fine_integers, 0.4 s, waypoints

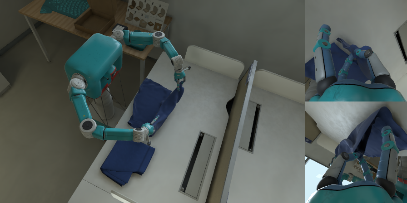R 597 -236 163, 13 73 -67, -98 21 4, 0, tips 0 3 119, 75 0 122, 0 9 124, -83 0 119. L 647 178 195, 34 -3 -94, 94 9 34, 0, tips 0 3 122, 76 0 122, 0 -11 121, -75 0 122. Base. Camera 776 -820 1392, -18 52 -84, 91 42 7
59743,-23619,16346,-15028,18914,7133,0,0,274,11937,7545,0,12221,0,892,12364,-8308,0,11878,64653,17830,19459,19219,21003,3109,0,0,259,12216,7564,0,12212,0,-1051,12134,-7529,0,12159,0,0,0

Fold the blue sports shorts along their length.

59518,-23613,16475,-15252,18739,7096,0,0,2653,9632,7505,0,12139,0,-3192,7939,-8465,0,11739,64433,17969,19887,19180,21045,3126,0,0,-2643,9469,7555,0,12218,0,2797,8449,-7494,0,12174,1,-2,3
